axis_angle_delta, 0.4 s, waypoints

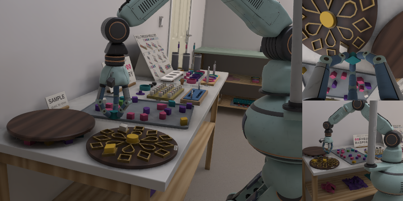R 417 379 76, -1 -1 -100, 100 -6 -1, 24, tips 0 -19 146, 17 10 146, -18 10 147. Base. Camera -58 1112 365, 41 -87 -27, -89 -44 5

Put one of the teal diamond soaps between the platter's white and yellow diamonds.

position: -1.0 7.2 -1.0; rotation: 0.05 -0.03 -1.00 6.0; gripper: 0.9; thumb: 0.0 0.5 -0.2; index: -0.6 -0.3 -0.3; middle: 0.8 -0.4 -0.3
base: 0.0 0.0 0.0
